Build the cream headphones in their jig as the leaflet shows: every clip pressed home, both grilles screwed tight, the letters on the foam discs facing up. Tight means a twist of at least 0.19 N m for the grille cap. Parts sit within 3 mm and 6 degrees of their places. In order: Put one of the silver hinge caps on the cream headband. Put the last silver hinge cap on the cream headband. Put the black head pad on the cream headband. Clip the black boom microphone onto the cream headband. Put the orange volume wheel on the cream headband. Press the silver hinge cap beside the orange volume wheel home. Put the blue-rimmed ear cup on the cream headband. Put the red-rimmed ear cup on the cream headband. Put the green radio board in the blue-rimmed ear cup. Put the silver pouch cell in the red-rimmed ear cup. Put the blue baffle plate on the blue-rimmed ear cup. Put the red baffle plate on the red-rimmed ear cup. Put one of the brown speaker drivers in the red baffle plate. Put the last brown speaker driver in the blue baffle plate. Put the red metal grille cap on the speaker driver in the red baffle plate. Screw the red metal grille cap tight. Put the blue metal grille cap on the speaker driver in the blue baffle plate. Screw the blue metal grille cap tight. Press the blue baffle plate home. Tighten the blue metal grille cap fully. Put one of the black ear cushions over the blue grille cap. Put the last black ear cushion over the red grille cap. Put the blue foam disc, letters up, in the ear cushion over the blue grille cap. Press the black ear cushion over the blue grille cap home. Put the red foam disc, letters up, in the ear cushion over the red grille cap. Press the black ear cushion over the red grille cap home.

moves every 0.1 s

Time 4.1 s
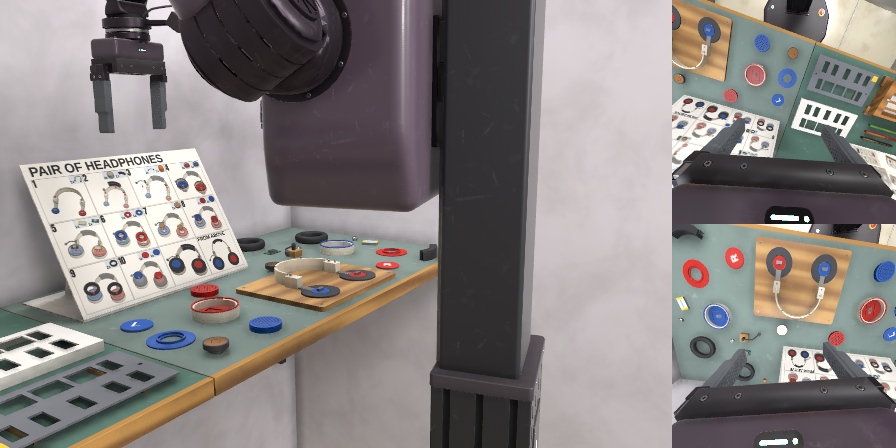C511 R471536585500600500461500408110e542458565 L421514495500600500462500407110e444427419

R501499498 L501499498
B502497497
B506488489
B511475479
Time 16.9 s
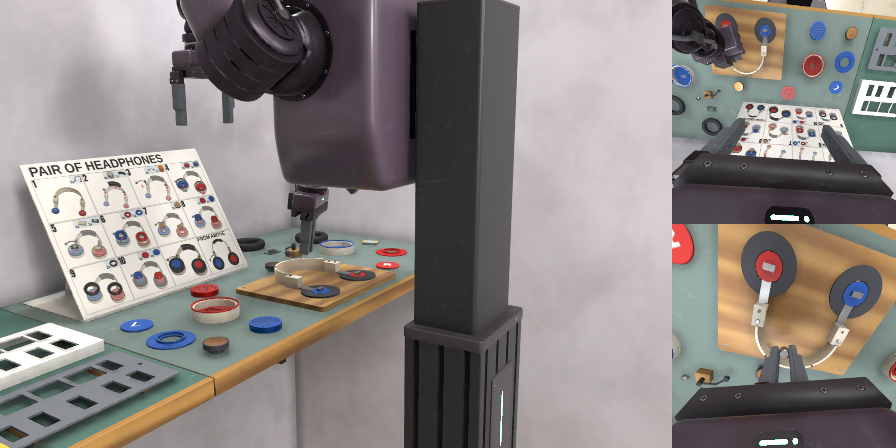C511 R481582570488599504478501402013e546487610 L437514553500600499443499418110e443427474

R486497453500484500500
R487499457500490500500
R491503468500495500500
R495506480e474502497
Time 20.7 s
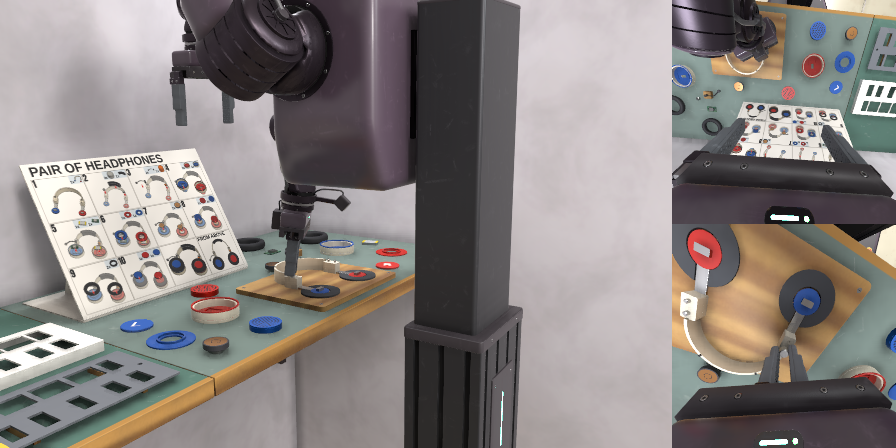C511 R475588552487599502491500400013e520492608 L437515553500600499443500418110e443427474

R501501499500500499508
hold
hold
hold
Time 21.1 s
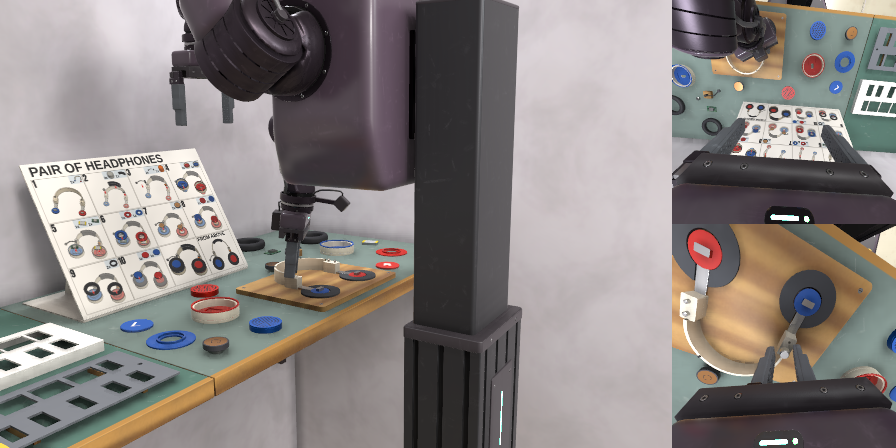C511 R475588552488599501491500400021e520492608 L437515553500600499443500418110e443427474

R500499498
hold
hold
hold
R501490501
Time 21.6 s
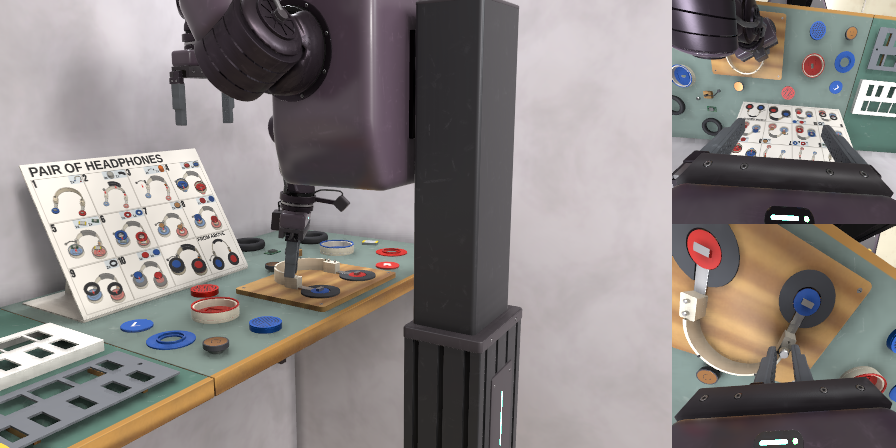C511 R475588552488599502491500400021e520492608 L437514553500600500443500418110e443427474

R501481506
R500479521500499500500
R500482536500497500509
R501490547500493499500e544491503
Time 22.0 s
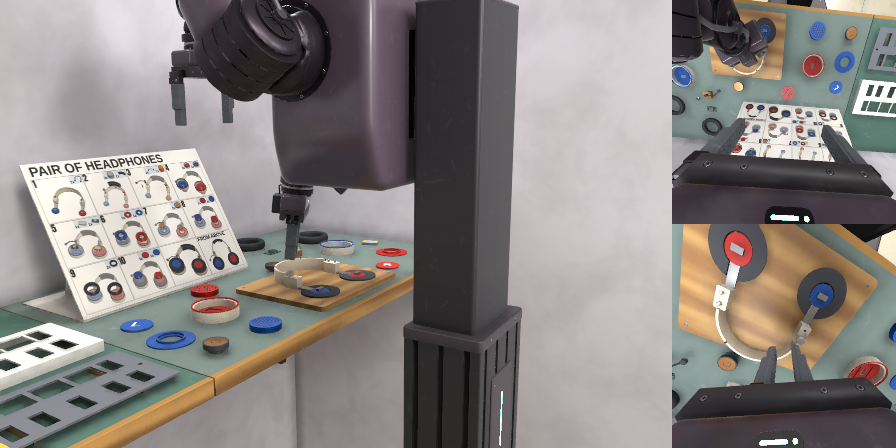C511 R475580561488599501493500400021e531487610 L437514553500600500443500418110e443427474

R501499552500488498500e537493500
R500504552500482497500
R500505551500478497500
R501505552501476497500
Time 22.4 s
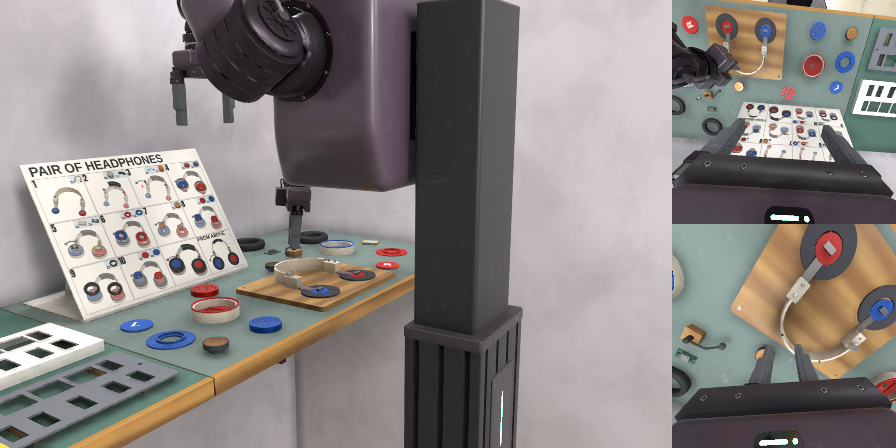C511 R475581585492600498519499402030e545485610 L437514553500600499443500418110e443427474

R501505552502475497500
R502505552502474497500
R501504553502474497500e491496501
R501504553502477497500e485496501
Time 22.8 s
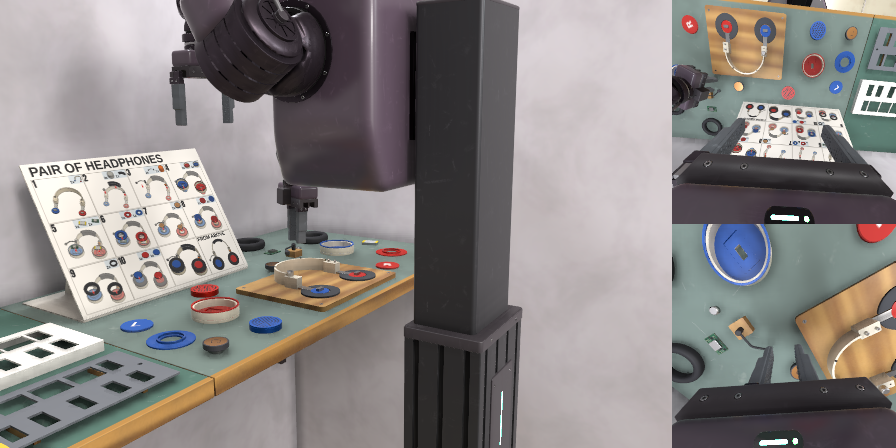C511 R476584608497600497554499416030e545485610 L437514553500600500443500418110e443427474

R500505552502480498500e483497501
R500506549502485499500e482499501
R500506545502490499500
R501509533502494500500
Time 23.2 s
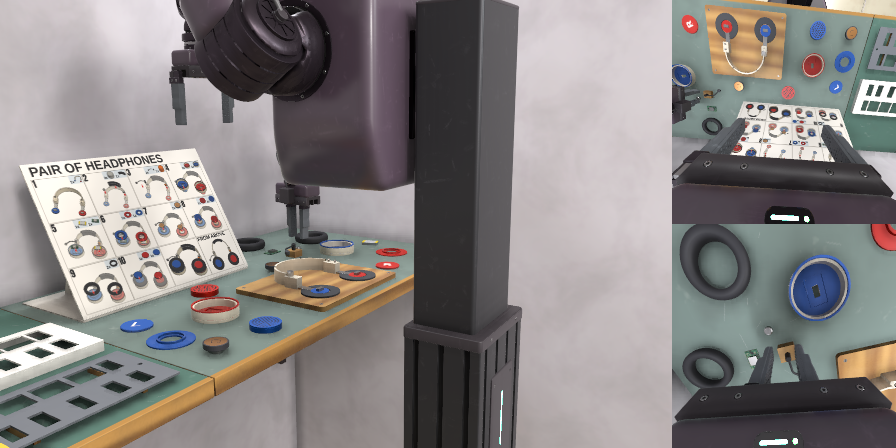C511 R476587628500600499571499430030e538484610 L437514553500600500443500418110e443427474

R501509520
R501507509
R501505502
R500503498
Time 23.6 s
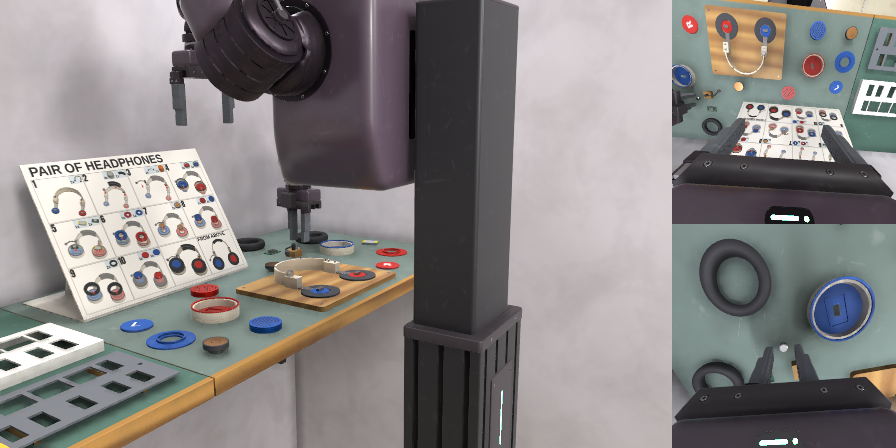C511 R476591637500600500574500432030e536486610 L437514553500600500443500418110e443427474

hold
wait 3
R501499499
hold
hold
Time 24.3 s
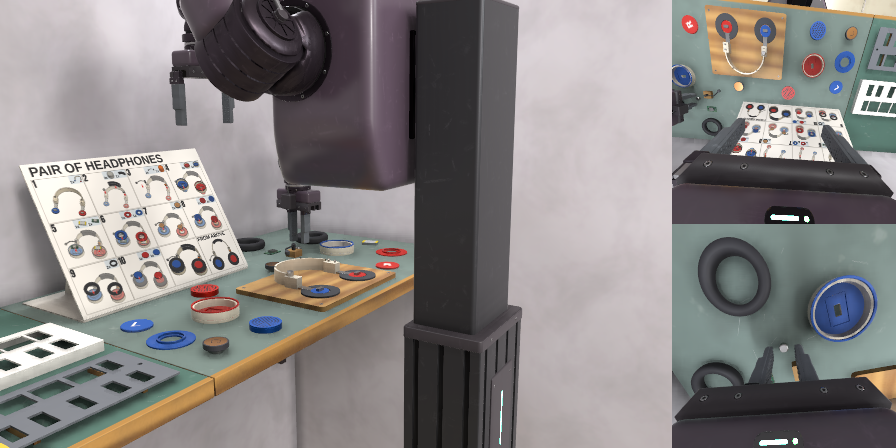C511 R476591637500600500574500432030e536486610 L437514553500600499443500418110e443427474

hold
R500505498
R499510498
R500510498
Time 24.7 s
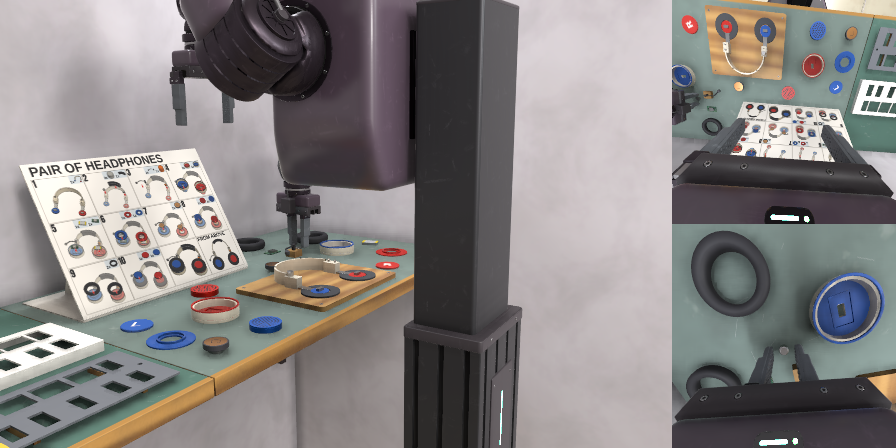C511 R475594637500600500574500432030e535487610 L437514553500600500443500418110e443427474

R501507499
R500504499500500500500
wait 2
R501498498500500500470
hold
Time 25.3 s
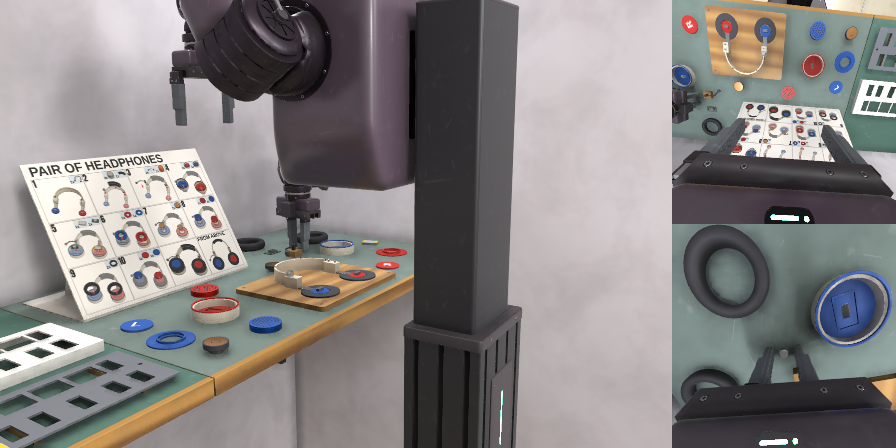C511 R475596637500600500574500432030e534488610 L437514553500600500443500418110e443427474

hold
hold
hold
hold
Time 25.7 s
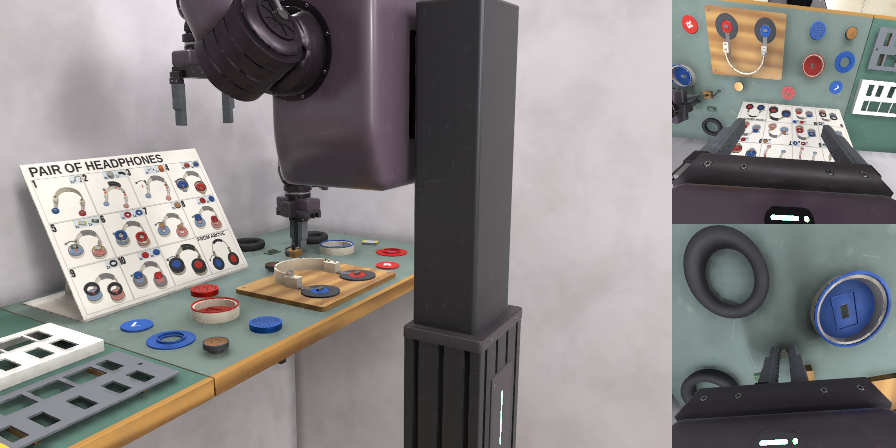C511 R475596637500600500574500432013e534488610 L437514553500600500443500418110e443427474

hold
hold
R501490497
R502482494
R505477485500499500500
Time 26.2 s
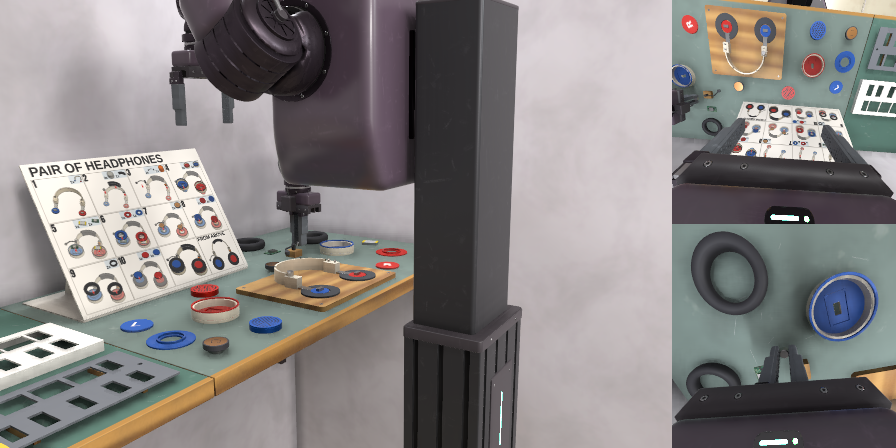C511 R476593636500600500574500432013e536486610 L437515553500600499443500418110e443427474

R508477474500496500500
R511482467500490500500
R512488464500482499500
R512493463500471499500e512494498
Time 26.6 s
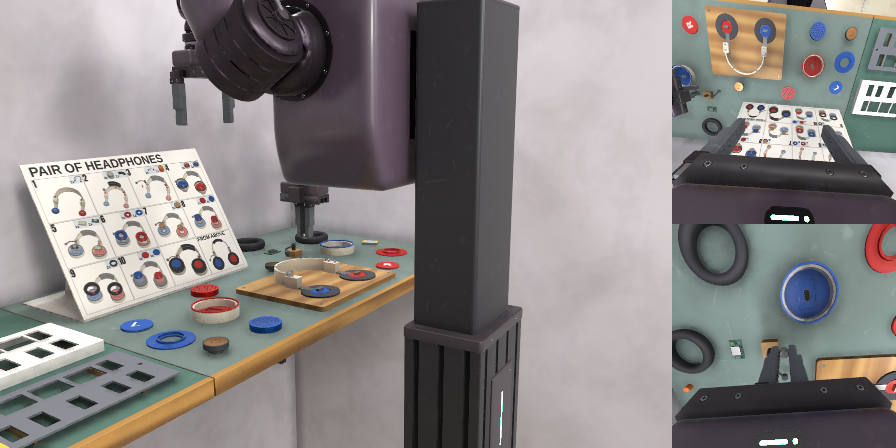C511 R481585621500600500586500450013e546484610 L437514553500600500443500418110e443427474

R511495463500463500500e512494498
R511496462499457500500
R512496462499454500500
R513496462500453500500
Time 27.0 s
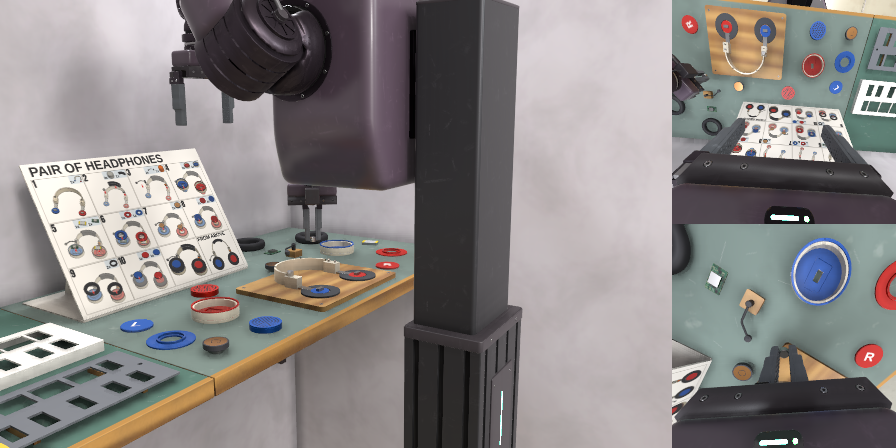C511 R485583607500600500600500505013e552482609 L437514553500600499443500418110e443427474

R512496462500454500500
R512496462500459500500
R512497462500466500500
R512498463500475500500
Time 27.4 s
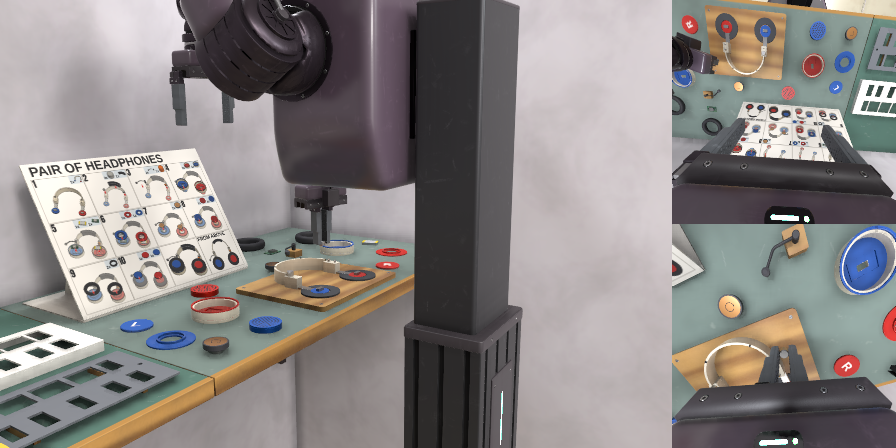C511 R491582589500600500575500566013e555483608 L437514553500600499443500418110e443427474

R511500465500484499500
R508503473500493499500
R505506482499498500500
R503506490
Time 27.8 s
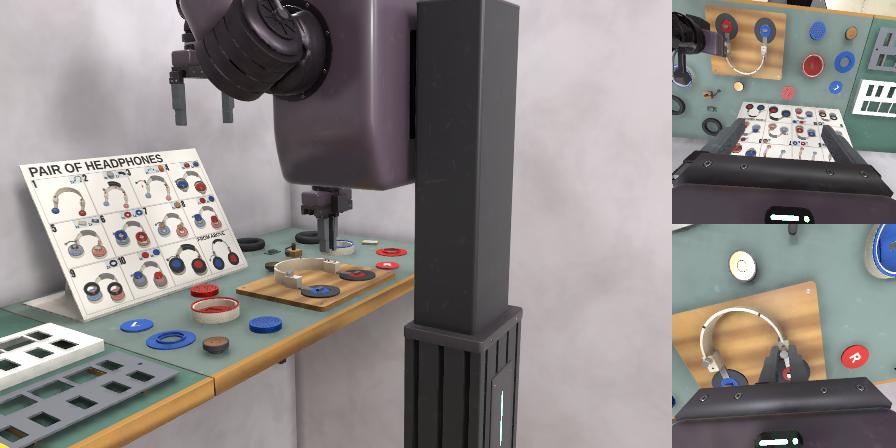C511 R494584579500600499568500573013e554484609 L437514553500600500443500418110e443427474

R502505496
R501503499
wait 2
R500499498
hold
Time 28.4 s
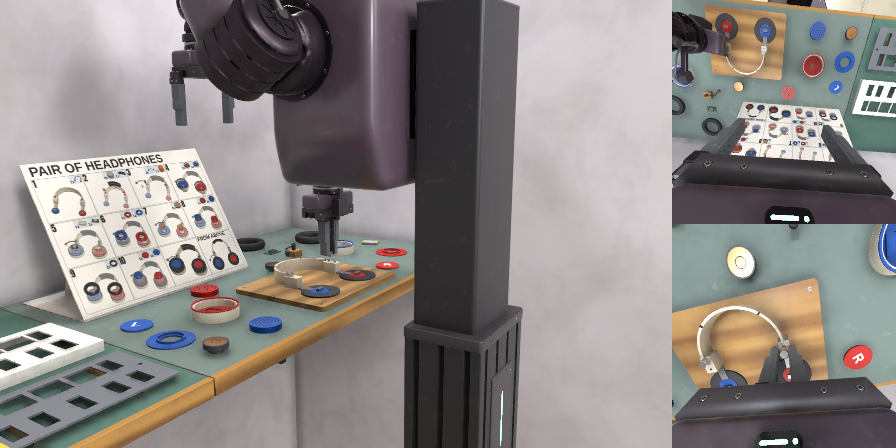C511 R494585579500600499568500573013e554485609 L437514553500600500443500418110e443427474

hold
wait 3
R500501499
R499502499
R499505499
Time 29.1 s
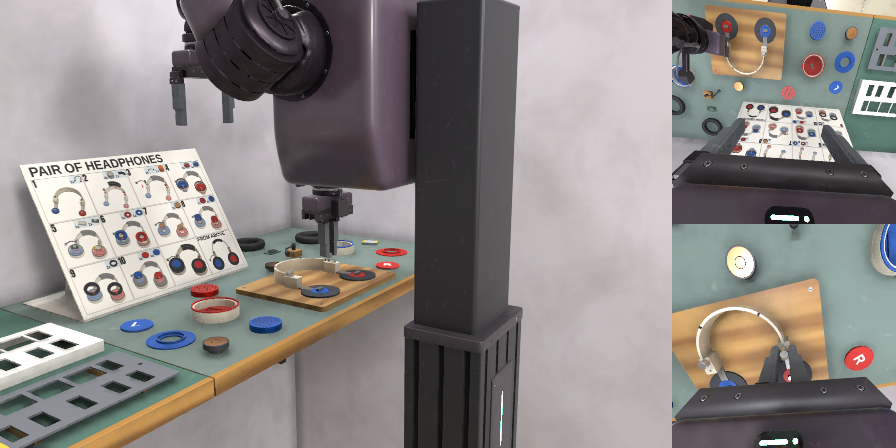C511 R494586579500600499568500573013e553485609 L437514553500600500443500418110e443427474

R500508499
R501509499e499508501
R501509499e499508501
Re499504500
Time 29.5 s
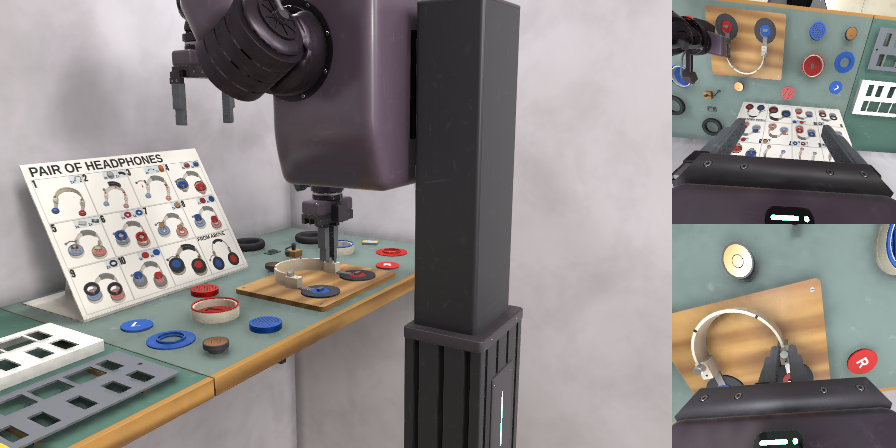C511 R494588579500600500568500573013e553487609 L437514553500600500443500418110e443427474

R501506499500500500500
hold
hold
R501504499
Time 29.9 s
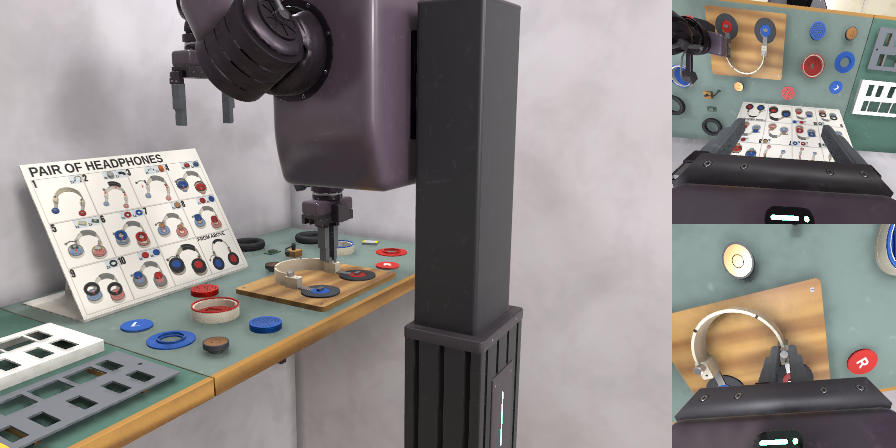C511 R494588579500600500568500573013e553487609 L437514553500600500443500418110e443427474

R501501499500500500515
R501501499500500500508
hold
hold
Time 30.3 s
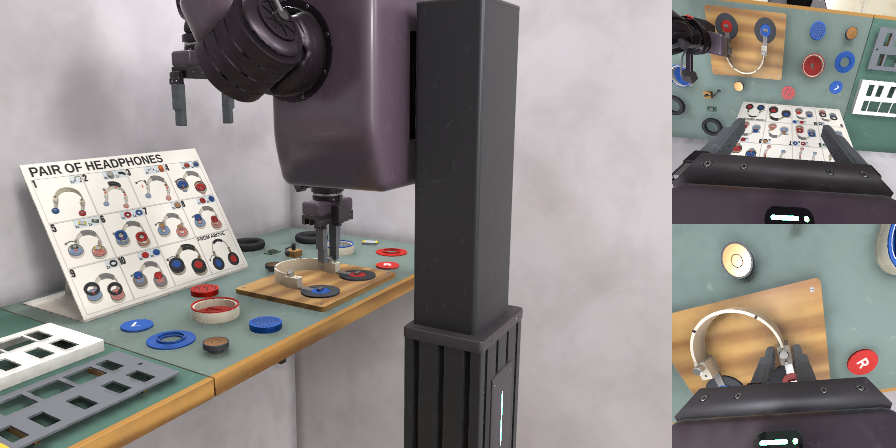C511 R494589579500600499568500573028e553487609 L437515553500600499443500418110e443427474

R500499498
hold
hold
hold
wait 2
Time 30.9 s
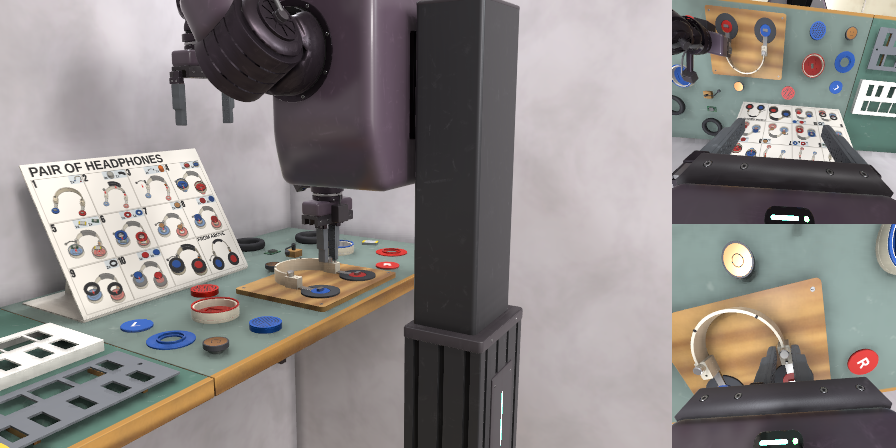C511 R494588579500600500568500573021e553487609 L437514553500600500443500418110e443427474

R502490500
R505481501
R510480504500502500500
R516484507500504500517
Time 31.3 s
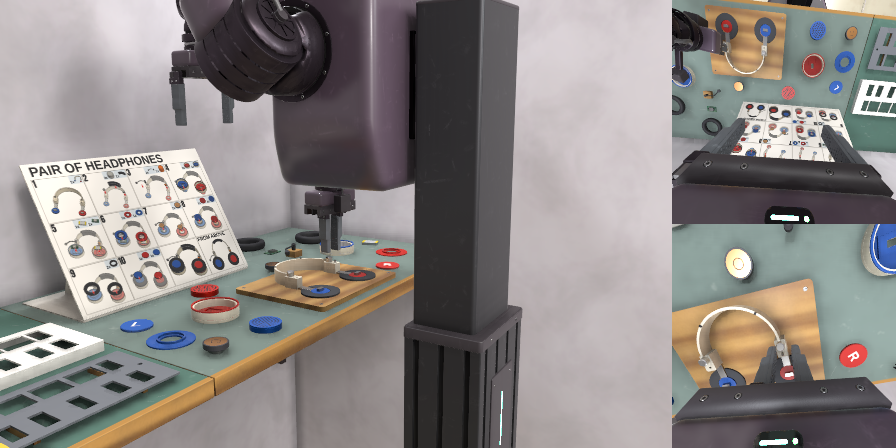C511 R496582580500600500569500573021e559486607 L437514553500600499443500418110e443427474

R518489508500511500500
R518494509501520500500
R519497509500531499500
R519498509500540500500
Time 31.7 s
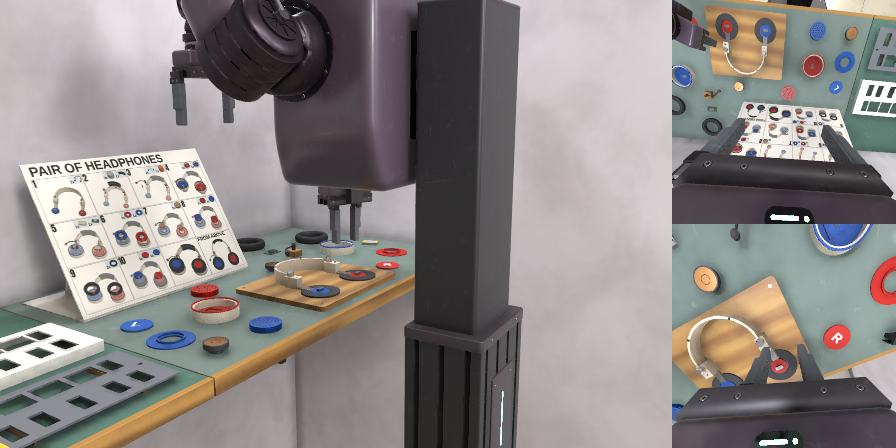C511 R504579585500600500587500549038e572489602 L437514553500600499443500418110e443427474

R519499510500547500500
R519500509500550500500
R519501509500551499500
R519502509500550499500
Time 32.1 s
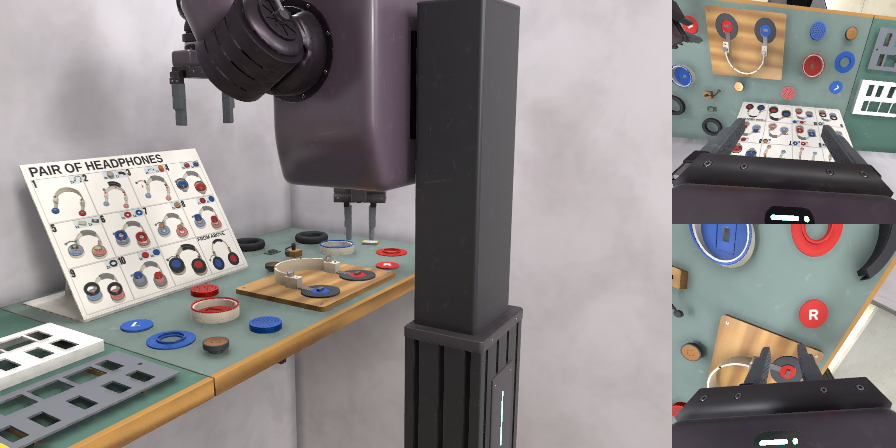C511 R513579589500600499597500477038e583491595 L437514553500600500443500418110e443427474

R519501509501550500500
R519501509501551500500e517496486
R519501509500551500500e513491488
R519501509500551500500e511492488
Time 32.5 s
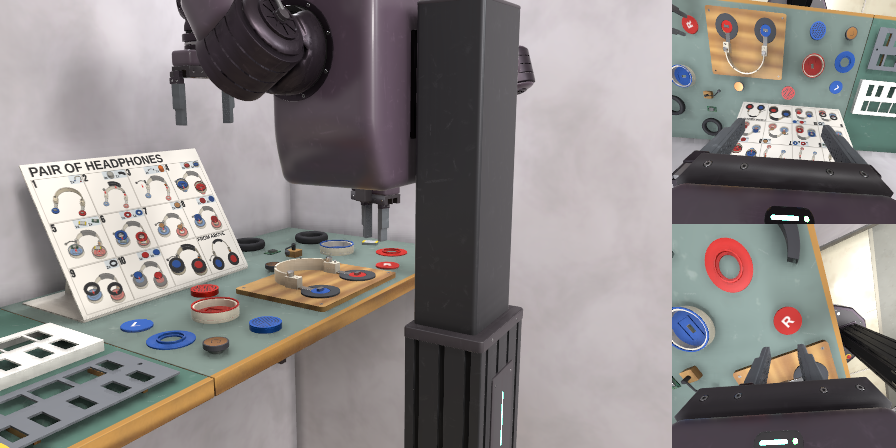C511 R520580593500600500562500421038e590490588 L437514553500600500443500418110e443427474

R519501509500551500500e511491489
R519501509500551500500
R519501510500551500500
R519501510500551500500
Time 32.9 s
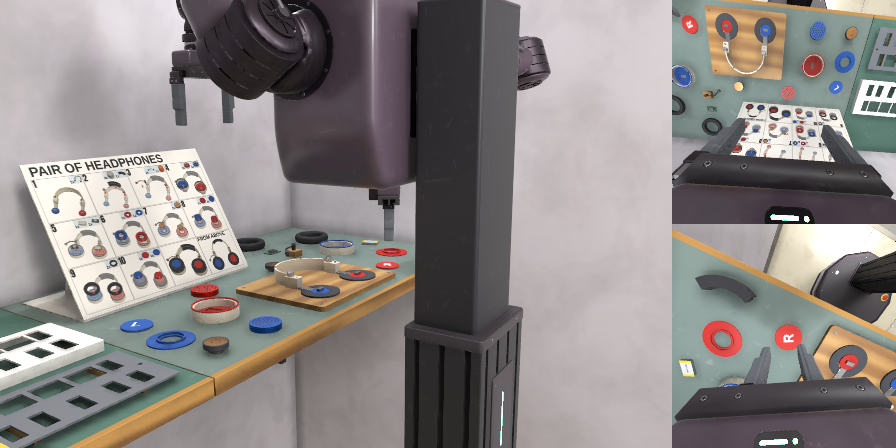C511 R529581599500600500479500402038e596487582 L437514553500600500443500418110e442427474

R519501509500551500500
R519501509500551500500
R519500509500551500500
R519500509500550500500
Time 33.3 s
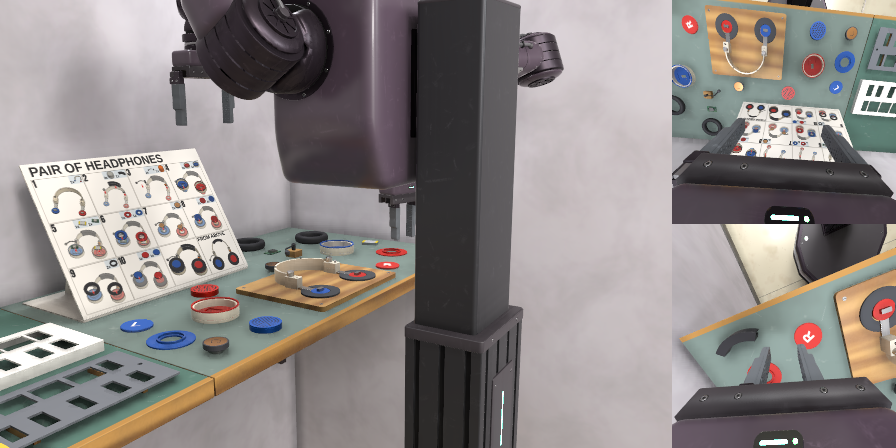C511 R537582603500600500422500438038e600485576 L437514553500600499443500418110e442427474

R518501509500550500500
R519502509500550500500
R519502509500546500500e505503491
R519502509500540500500e505505491
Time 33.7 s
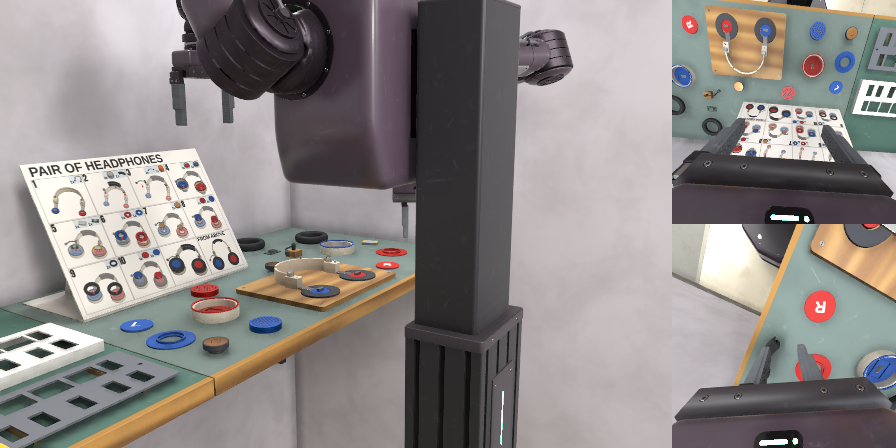C511 R546583608500600500401500517038e603485572 L437515553500600500443500418110e442427474

R519502509500530500500e503503494
R518503508500519500500e503502494
R516506508501510500500e501501498
R514507507
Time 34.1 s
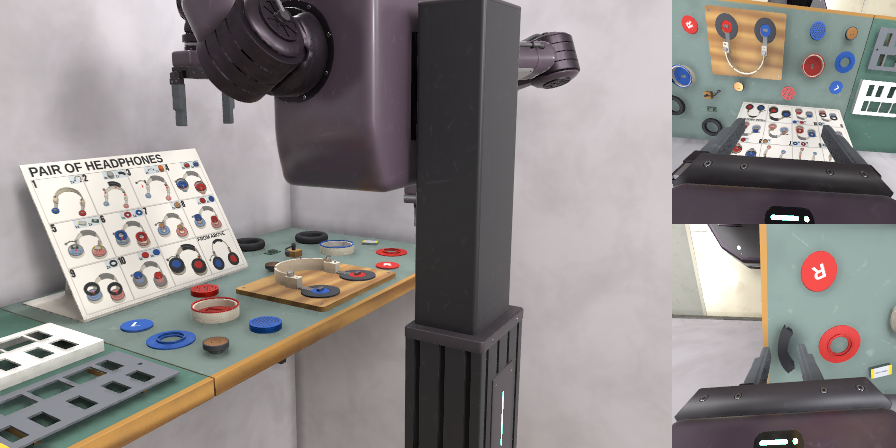C511 R553585612500600500412500547038e605486568 L437515553500600499443500418110e443427474

R508507504
R503507499500500500500
hold
R500500499
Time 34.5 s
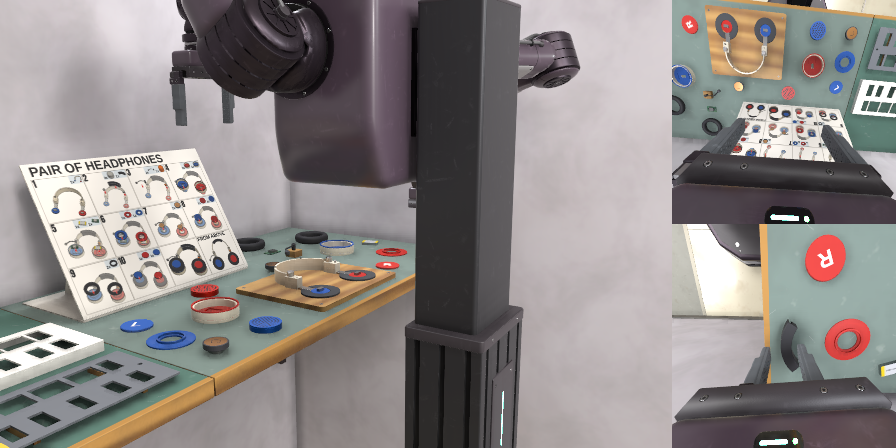C511 R556588614500600500413500549038e604486569 L437515553500600499443500418110e442426474

hold
hold
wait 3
R500503500
R500508502
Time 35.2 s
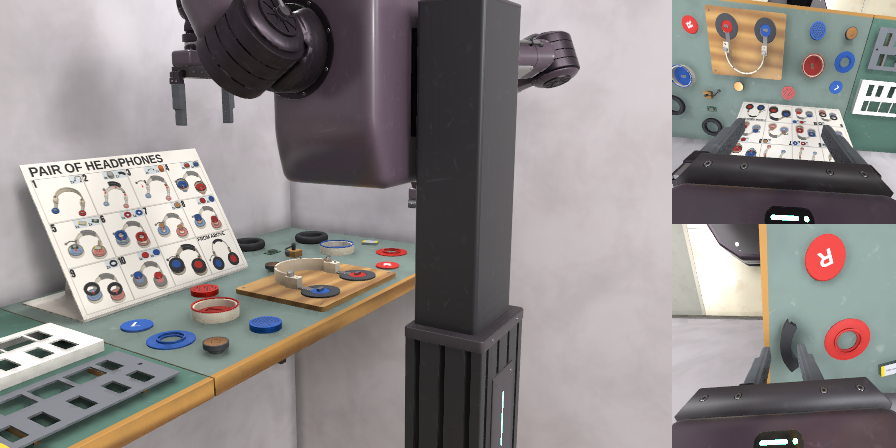C511 R556588614500600500413500548038e604486569 L437514553500600500443500418110e442426474

R500512502
R501513500
R500510499
R500506499
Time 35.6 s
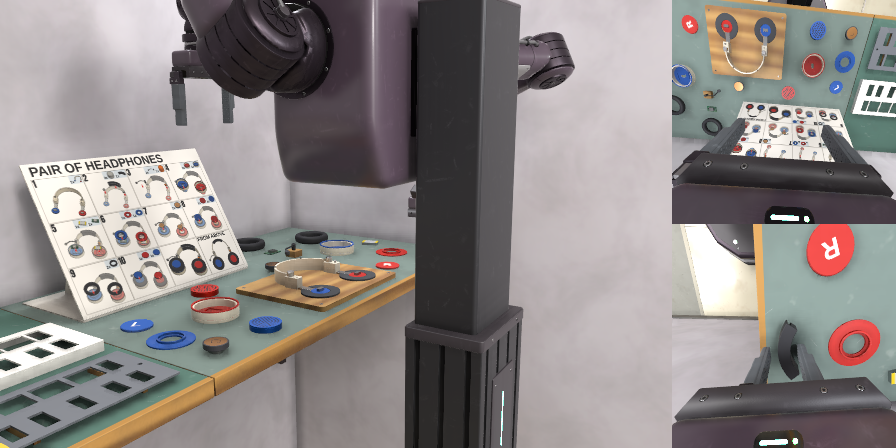C511 R556593615500600500412500548038e603486572 L437515553500600499443500418110e442426474

hold
hold
R500499499500500500462
hold
hold
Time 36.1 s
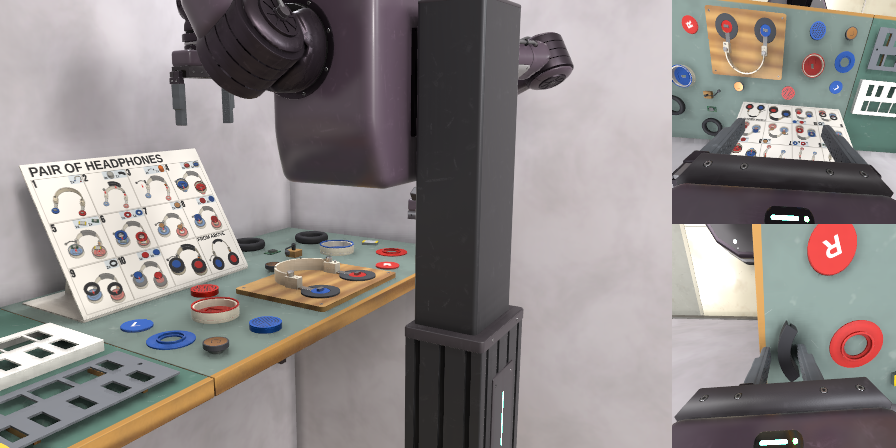C511 R556595615500600500413500548038e602486573 L437514553500600500443500418110e442426474

hold
hold
hold
hold
hold
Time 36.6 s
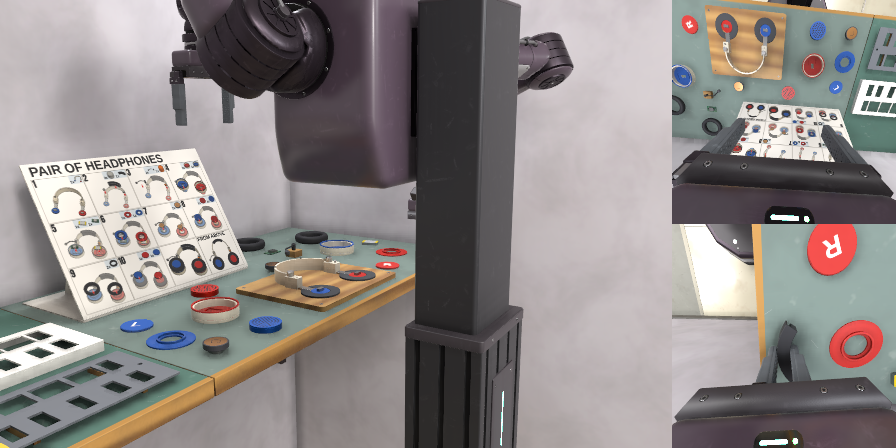C511 R556595615500600500413500548017e602486573 L437514553500600500443500418110e442426474

R495493496
R488488493500499500500
R478487488500495500500e497504505
R469489484500490500500
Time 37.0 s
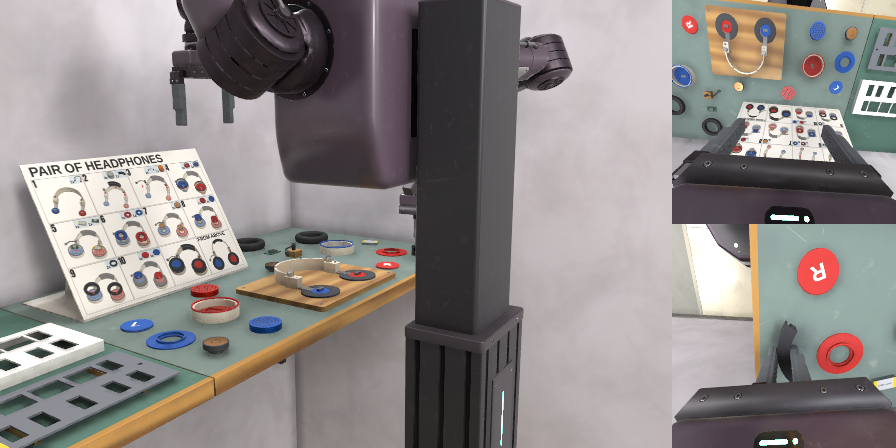C511 R550591612500600500411500545017e602487573 L437515553500600499443500418110e442427474

R465492482500481500500
R464494483500471500500
R464494483500462500500
R465494482500455500500e482503524
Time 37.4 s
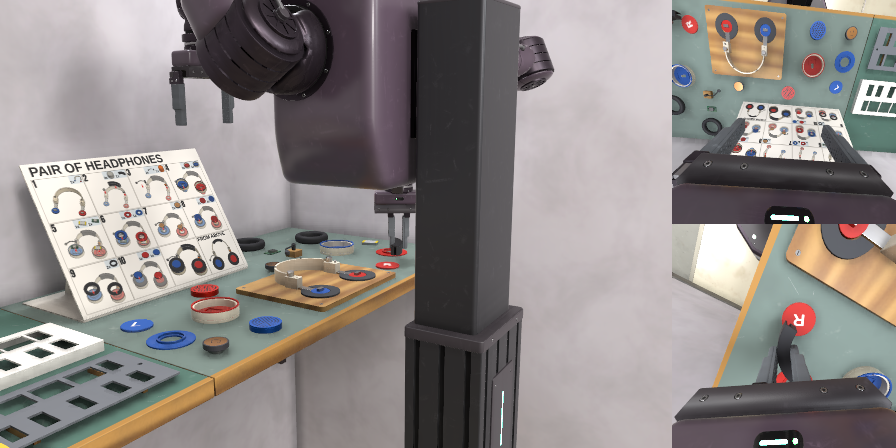C511 R532588604500600500400500496017e596487582 L437515553500600499443500418110e443427474

R465494482500451500500e479505525
R464494482500450500500e475504526
R464495482500450500500e471504527
R464495482500450500500
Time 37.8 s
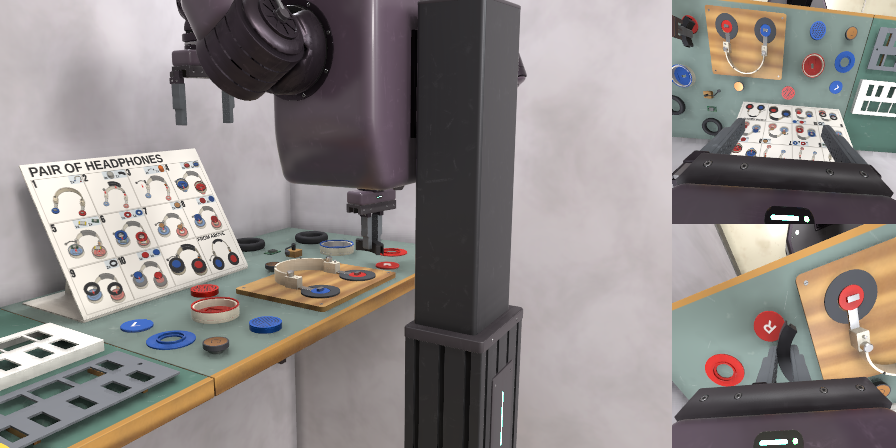C511 R516586597500600500431500428017e586489593 L437514553500600500443500418110e443427474

R465494482500450500500
R465494483500450500500
R465494482500450500500
R464494482500450500500
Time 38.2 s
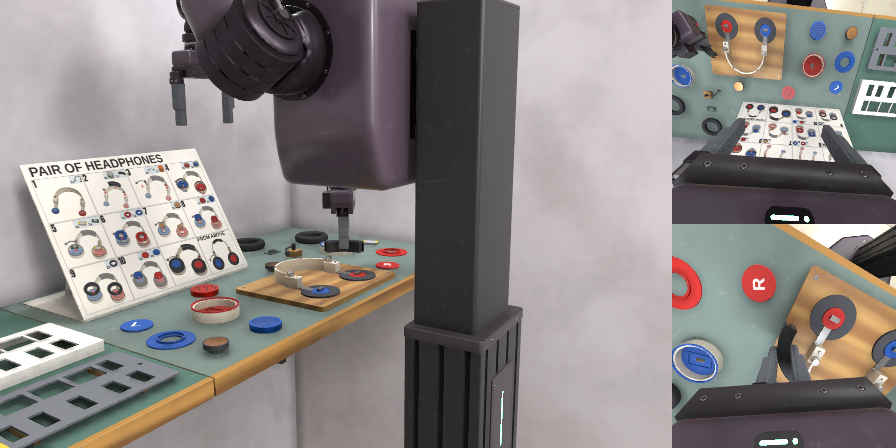C511 R501584589500600500501500400017e570490603 L437514553500600499443500418110e443427474

R464494482500450500500
R464495482500451500500e455500515
R465495482500456500500e455497512
R465495483500462501500e454497507
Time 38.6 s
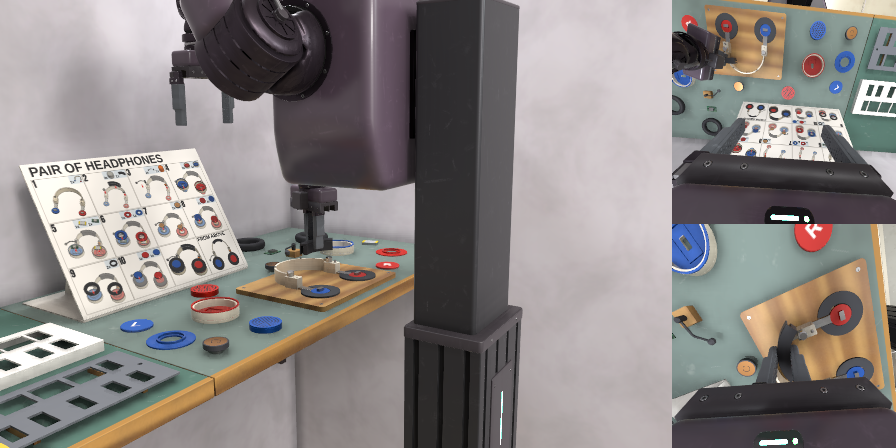C511 R485582582501600500565500424017e550491609 L437515553500600499443500418110e443427474

R465496482500472501500e453494504
R466497483500482500500e453489502 Le500501504
R474501487500491500500e462488499
R482504491
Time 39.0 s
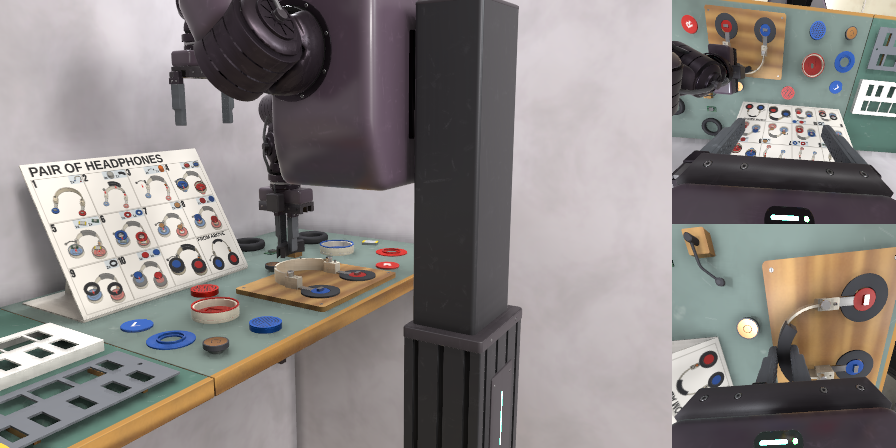C511 R473582576501600500582499442017e531487610 L437515553500600499443500418110e443427474

R492505495500500501500
R499505497
R501503499
hold
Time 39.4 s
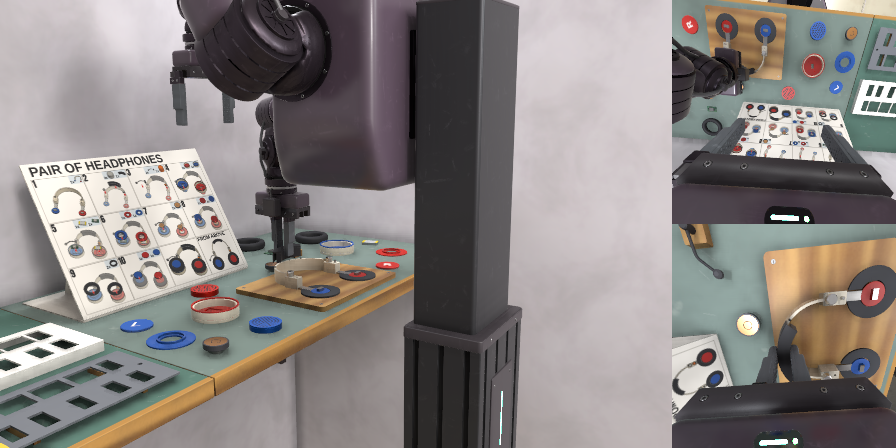C511 R471584575500600500582500442017e529487610 L437514553500600499443500418110e443427474

hold
hold
hold
hold
R501499498501499500500
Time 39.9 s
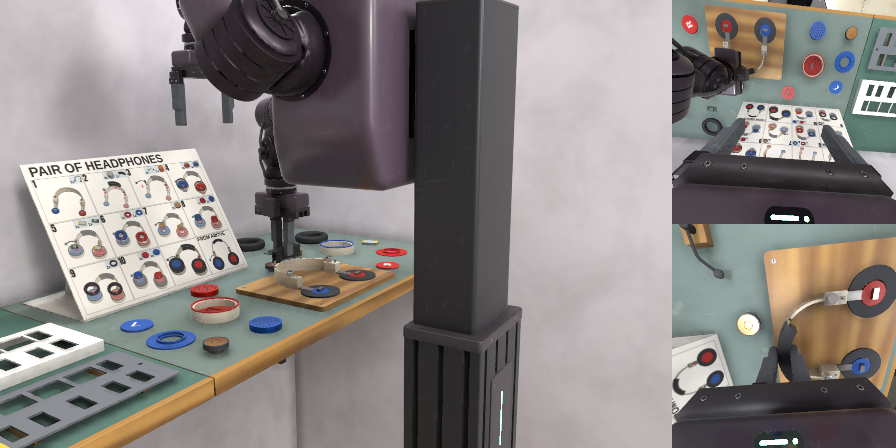C511 R470584575500600500582500442017e529487610 L437514553500600500443500418110e443427474

hold
R500499499500500500500
hold
hold
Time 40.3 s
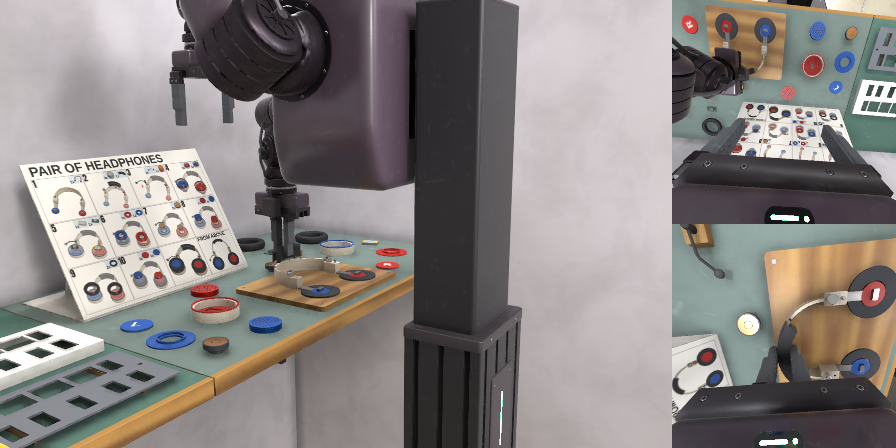C511 R470584575500600500582500443017e528487610 L437514553500600500443500418110e443427474

R500501498
R500503498
R501507499
R501510499
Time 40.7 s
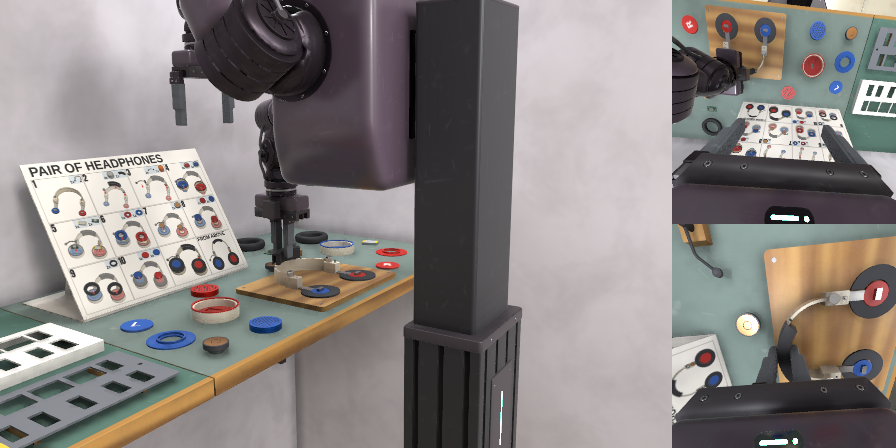C511 R470586575500600500582500443017e528488610 L437514553500600500443500418110e443427474

R501511498
R500514499
R500513500
R500508499
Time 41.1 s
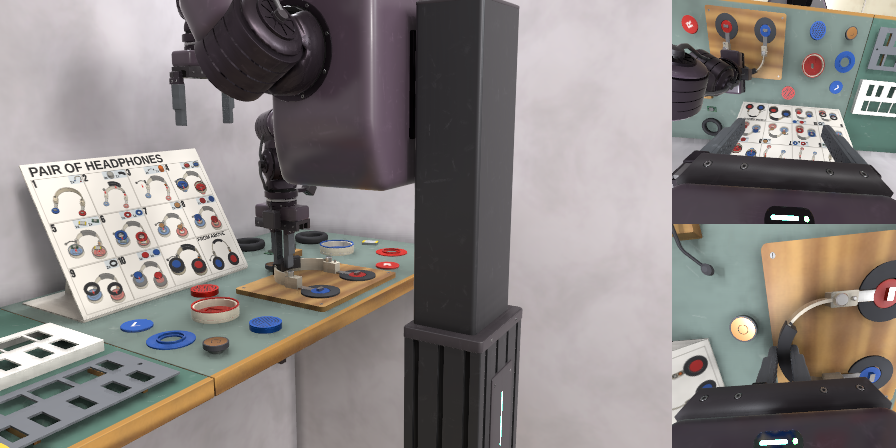C511 R470591575500600500582500443017e527491610 L437515553500600499443500418110e443427474

R501504498
hold
hold
hold
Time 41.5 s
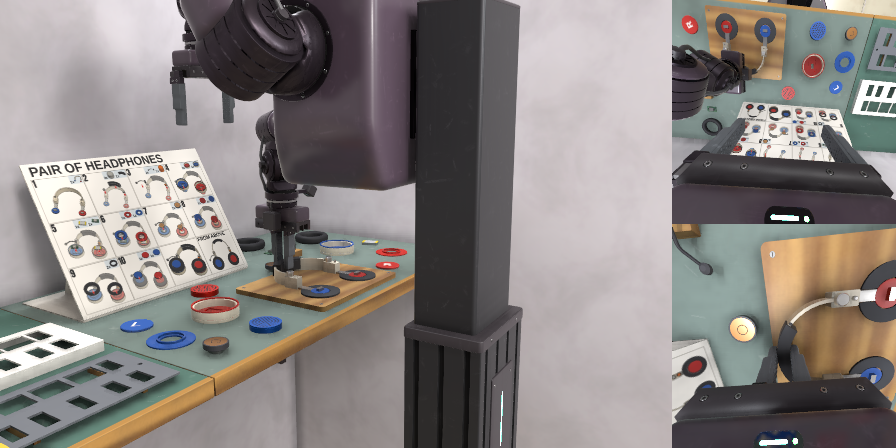C511 R470591575500600500582500443017e527491610 L437514553500600500443500418110e443427474

R501502498
R501501498500500499515
R501501498500500499510
hold
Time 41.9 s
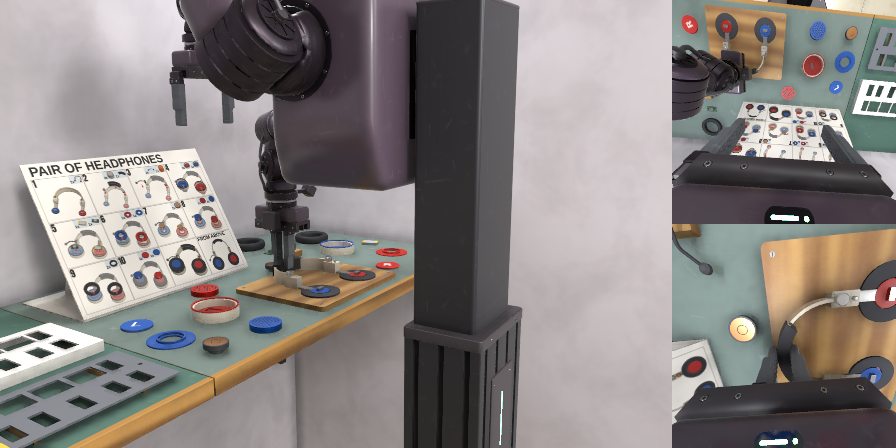C511 R470591575500600500582499443017e527491610 L437515553500600499443500418110e443427474

hold
hold
R500499499
hold
hold
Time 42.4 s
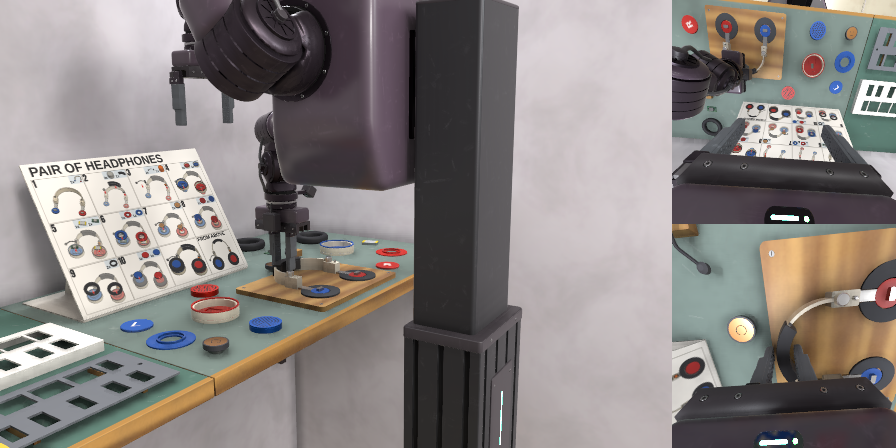C511 R470592575501600500582499443027e527491610 L437514553500600499443500418110e443427474

R500489500
R501478503
R501471516e514484501 Le501501503
R503470530501500500500
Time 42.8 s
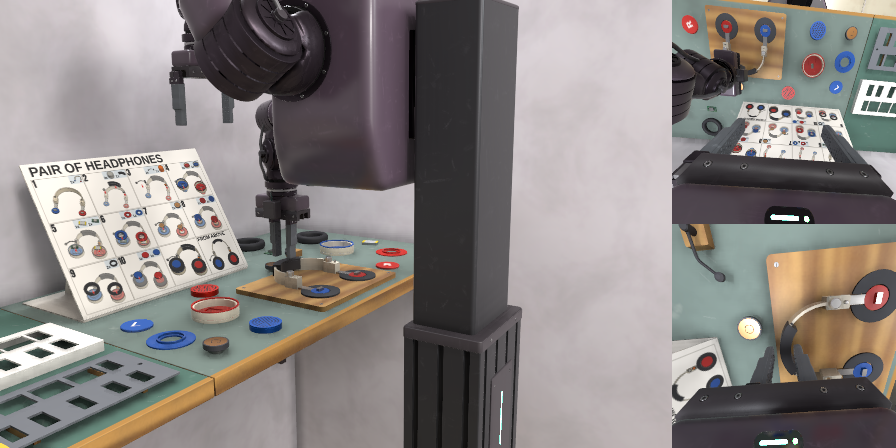C511 R471584578500600500582500443027e530487610 L437514553500600500443500418110e443427474

R503479543
R504492550502501499500
R504500554503501499500
R504504554504500499500
